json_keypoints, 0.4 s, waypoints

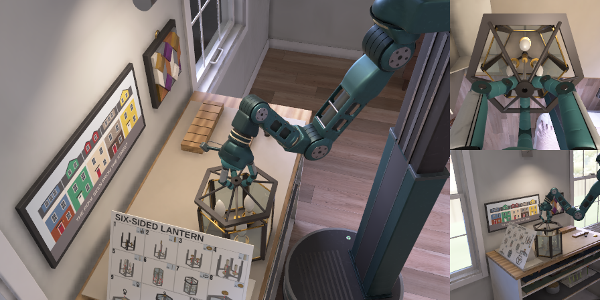R 496 121 1122, 0 0 -100, -78 -63 0, 25, tips 0 -21 152, 18 10 152, -18 10 152. Base. Camera 580 963 2116, -4 -70 -71, -100 9 -3
{"arm": {"points": [496.2, 120.5, 1242.4, 513.9, 134.9, 1122.4, 478.9, 106.8, 1122.3], "thumb": [0.0, -21.3, 151.8], "index": [17.8, 10.3, 152.3], "middle": [-17.7, 10.2, 151.7]}, "base": [0.0, 0.0, 0.000]}

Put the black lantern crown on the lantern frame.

{"arm": {"points": [496.1, 121.5, 1234.4, 508.1, 130.1, 1114.3, 484.6, 111.6, 1114.4], "thumb": [1.0, -2.4, 142.8], "index": [-5.2, -8.7, 136.3], "middle": [2.5, -0.9, 140.5]}, "base": [-0.3, 0.0, 0.000]}
